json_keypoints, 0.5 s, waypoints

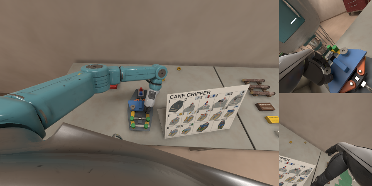R 426 -363 1298, 0 0 -100, 100 0 0, 96, tips 15 -12 123, 21 106 124, 4 106 125. L 371 37 870, 0 1 -100, 100 1 0, 23, tips 16 -26 124, 24 -64 125, 6 -65 125. Base. Head 15 57. Camera 111 18 1426, 52 14 -84, 26 -97 0
{"right": {"points": [426.0, -362.7, 1417.6, 367.8, -362.7, 1297.7, 483.8, -362.6, 1297.5], "thumb": [15.0, -12.0, 123.1], "index": [21.2, 105.6, 124.3], "middle": [4.0, 106.3, 125.3]}, "left": {"points": [371.7, 36.7, 990.2, 393.1, 37.7, 870.2, 349.7, 37.1, 870.3], "thumb": [15.6, -26.3, 124.2], "index": [23.7, -64.1, 125.1], "middle": [6.3, -65.2, 125.4]}, "base": [0.0, 0.0, 0.000], "head": [0.264, 1.001]}

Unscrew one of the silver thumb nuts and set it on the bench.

{"right": {"points": [426.1, -362.6, 1417.5, 367.9, -362.6, 1297.7, 483.9, -362.5, 1297.4]}, "left": {"points": [371.2, 37.0, 990.2, 379.3, 48.4, 870.3, 362.9, 26.1, 870.2], "thumb": [16.3, -45.2, 118.6], "index": [22.7, -56.4, 123.0], "middle": [5.6, -54.6, 121.7]}, "head": [0.262, 1.000]}
